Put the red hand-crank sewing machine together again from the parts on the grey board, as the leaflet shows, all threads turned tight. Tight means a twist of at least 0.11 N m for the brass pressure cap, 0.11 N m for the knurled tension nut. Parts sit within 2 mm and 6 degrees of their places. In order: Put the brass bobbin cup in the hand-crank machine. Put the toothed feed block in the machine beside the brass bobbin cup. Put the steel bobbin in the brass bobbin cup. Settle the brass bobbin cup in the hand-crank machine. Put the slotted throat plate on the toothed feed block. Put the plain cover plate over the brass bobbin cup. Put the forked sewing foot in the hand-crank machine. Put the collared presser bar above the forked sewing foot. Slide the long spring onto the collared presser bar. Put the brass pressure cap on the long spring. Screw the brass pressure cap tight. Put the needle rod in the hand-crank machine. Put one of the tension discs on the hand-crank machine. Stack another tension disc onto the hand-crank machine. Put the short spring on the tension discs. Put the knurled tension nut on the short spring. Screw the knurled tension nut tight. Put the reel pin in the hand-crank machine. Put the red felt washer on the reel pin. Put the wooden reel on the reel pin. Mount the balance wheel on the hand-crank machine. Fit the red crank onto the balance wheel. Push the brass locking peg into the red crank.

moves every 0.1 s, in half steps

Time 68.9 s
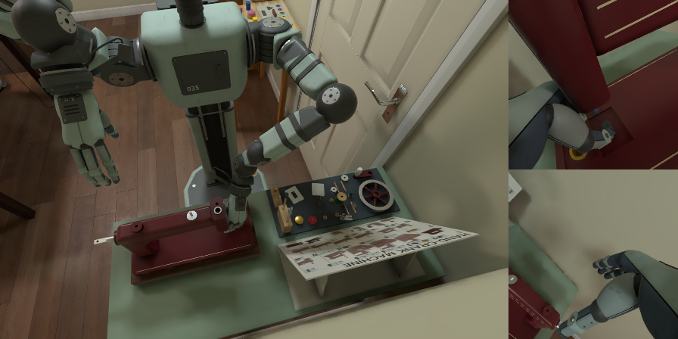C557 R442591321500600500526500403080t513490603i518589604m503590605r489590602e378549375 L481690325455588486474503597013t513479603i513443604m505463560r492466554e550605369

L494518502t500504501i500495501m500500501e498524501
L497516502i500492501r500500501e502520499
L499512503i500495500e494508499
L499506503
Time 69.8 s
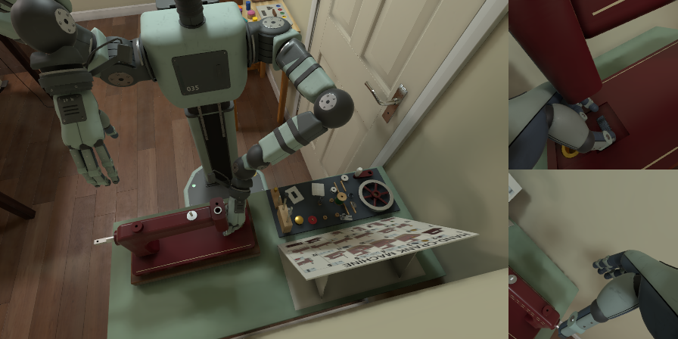C557 R442591321500600500526501403080t513490603i518589604m503590605r489590602e378549375 L480693325456588486474503597020t513483605i513437605m505463562r492466555e549608369

Lt500495500
Lt500495500i500505500
Lt500496500i500505500
Lt500499500i500502500
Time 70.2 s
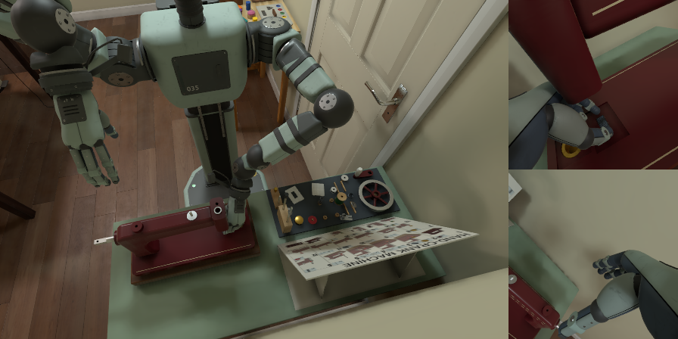C557 R442591321500600500526501403080t513490603i518589604m503590605r489590602e378549375 L480693325456589486474503597012t513478605i513443605m505463562r492466555e549608369

Lt500494499i500506499m500500499r500500499
Lt500499500i500502500m500500501r500500501
Lt500497499i500504499m500501500r500501500
Lt500502500i500499500m500500501r500500501
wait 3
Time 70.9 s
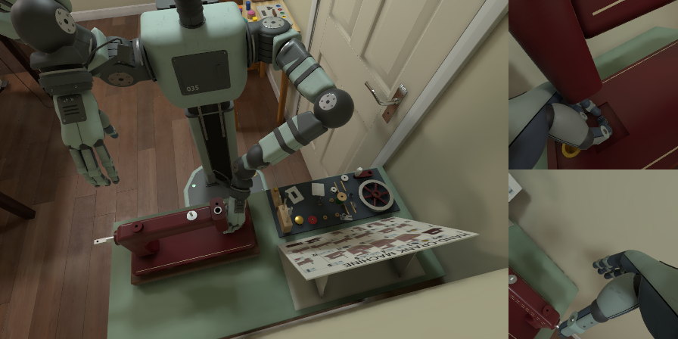C557 R442591321500600500526501403080t513490603i518589604m503590605r489590602e378549375 L480693325456589486474503597010t513477604i513445605m505463563r492466556e549608369

Lt500505500i500495500
Lt500508500i500492500
Lt500509500i500491500
Lt500506500i499494500
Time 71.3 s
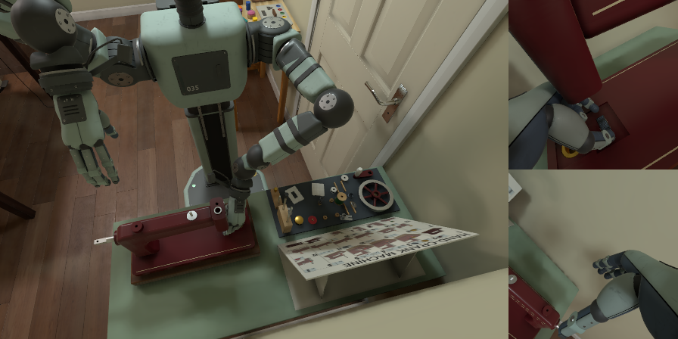C557 R442591321500600500526501403080t513490603i518589604m503590605r489590602e378549375 L480693325456589486474503597021t513484604i513437605m505463563r492466556e549608369

hold
hold
L501492502
L504480502
L508470504498500501500
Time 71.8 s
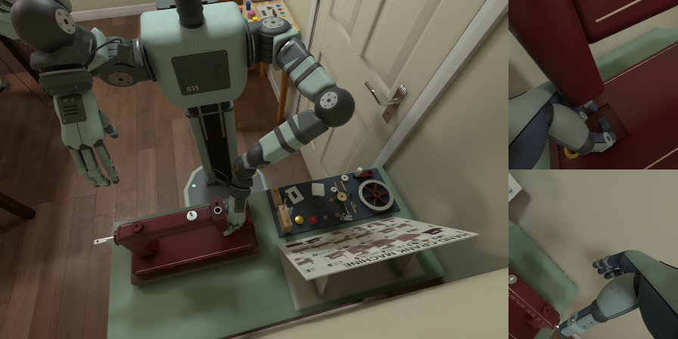C557 R442591320500600501526501403080t513490603i518589604m503590605r489590602e378549375 L480692326456589486474503597024t513486604i512435605m505463563r492466556e550607369

L509466503
L507472503
hold
L499496503i501500501
